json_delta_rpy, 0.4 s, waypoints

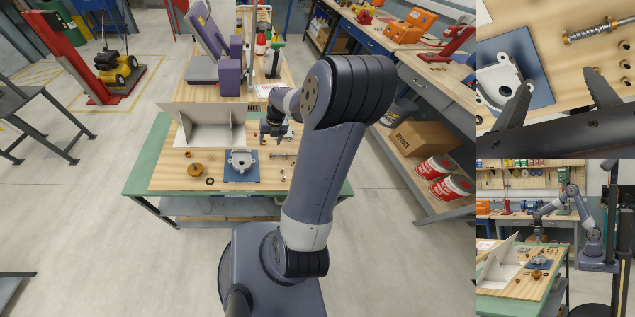R 501 9 166, -1 0 -100, 0 -100 0, 69. Base. Head 0 54. Camera 14 154 714, 58 0 -81, 0 -100 0

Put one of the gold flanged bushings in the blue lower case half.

{"arm": {"position": {"x": 119.2, "y": -2.2, "z": -90.9}, "rotation": {"roll": 0.0, "pitch": -0.3, "yaw": 0.0}, "grip": 0.51}, "base": {"forward": -0.1, "left": 0.0, "turn_left": 0.0}}
